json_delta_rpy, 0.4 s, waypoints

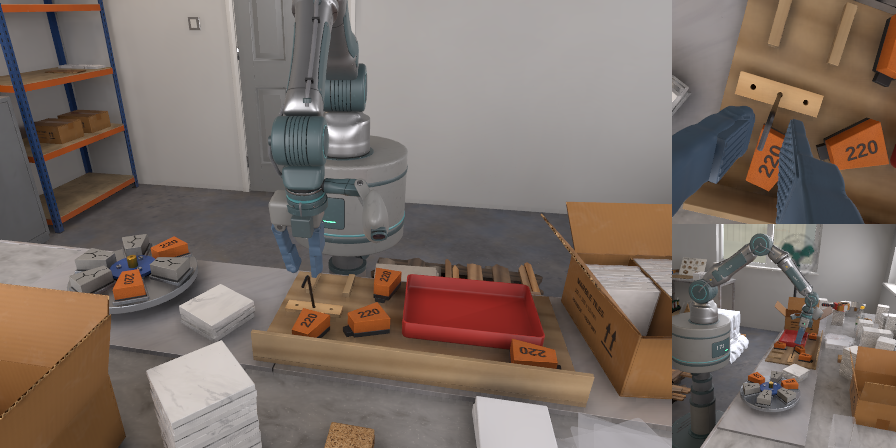R 539 213 925, -18 -6 -98, -30 95 0, 24. Base. Camera 1157 610 1353, -79 -44 -42, -49 87 -1

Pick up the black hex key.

{"arm": {"position": {"x": -2.3, "y": -9.8, "z": -25.1}, "rotation": {"roll": 2.0, "pitch": 1.4, "yaw": -3.1}, "grip": 0.21}, "base": {"forward": 0.2, "left": 0.0, "turn_left": 0.0}}
